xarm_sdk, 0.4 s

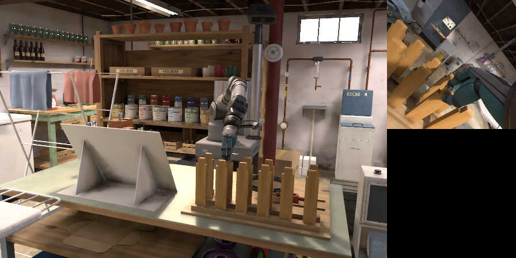R 697 222 185, 28 0 -96, 96 -2 28, 9, tips 12 27 105, 20 49 106, 5 49 105. Base. Camera 1742 509 461, -92 -36 -17, -37 93 1
arm.set_servo_cartesian([697.1, 221.7, 184.8, 163.8, -0.1, 88.8])
arm.set_gripper_position(99)
arm.move_thumb(12.4, 27.3, 104.7)
arm.move_index(20.2, 49.2, 105.5)
arm.move_middle(5.3, 49.5, 105.4)
base.move(0.0, 0.0, 0.0)

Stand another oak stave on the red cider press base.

arm.set_servo_cartesian([696.6, 222.1, 194.6, 163.8, -0.1, 88.8])
arm.set_gripper_position(0)
arm.move_thumb(14.4, 42.7, 100.0)
arm.move_index(19.0, 43.5, 103.3)
arm.move_middle(5.4, 41.7, 102.4)
base.move(0.0, -0.2, 0.0)
